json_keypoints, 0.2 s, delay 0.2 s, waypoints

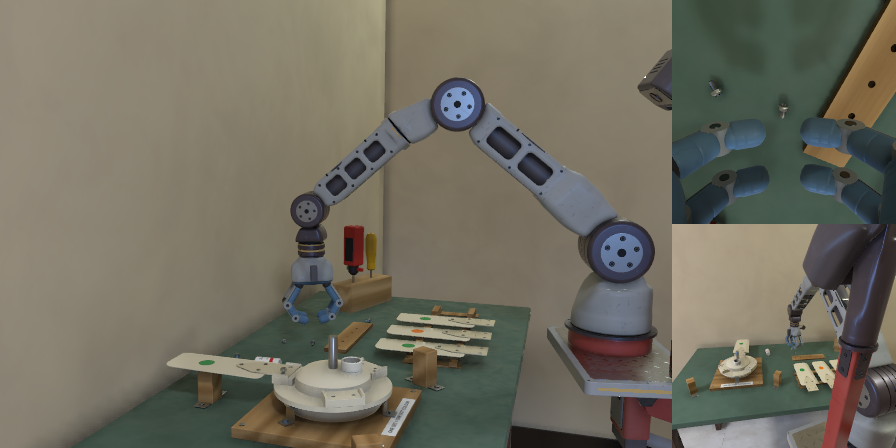R 917 -45 858, -2 -1 -100, -97 -25 2, 22, tips 18 -19 131, 18 19 131, -18 19 131, -18 -19 130. Base. Camera 702 1385 1264, 11 -99 -13, -99 -11 0
{"arm": {"points": [919.3, -43.8, 977.6, 937.3, -39.9, 857.3, 897.1, -50.2, 858.1], "thumb": [18.4, -18.9, 130.9], "index": [18.4, 18.6, 130.7], "middle": [-18.4, 18.8, 130.7], "ring": [-18.4, -18.6, 130.5]}, "base": [0.0, 0.0, 0.000]}

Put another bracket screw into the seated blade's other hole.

{"arm": {"points": [928.7, -73.4, 932.4, 941.2, -73.3, 811.3, 900.1, -76.4, 814.1], "thumb": [18.4, -18.0, 130.9], "index": [18.4, 18.9, 130.8], "middle": [-18.4, 19.1, 130.5], "ring": [-18.4, -17.9, 130.3]}, "base": [0.1, 0.0, 0.000]}
